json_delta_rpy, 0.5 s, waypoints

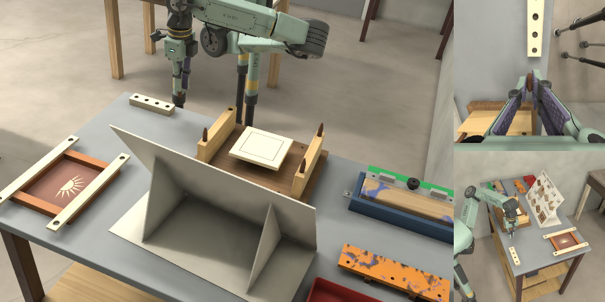R 494 -141 123, 0 0 -100, -88 48 0, 9. Base. Camera 1633 -150 792, -78 11 -62, 9 99 6

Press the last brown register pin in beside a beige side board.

{"arm": {"position": {"x": 68.9, "y": 103.8, "z": 29.4}, "rotation": {"roll": 0.3, "pitch": -0.1, "yaw": 0.0}, "grip": 0.00}, "base": {"forward": -0.2, "left": 0.0, "turn_left": 0.0}}
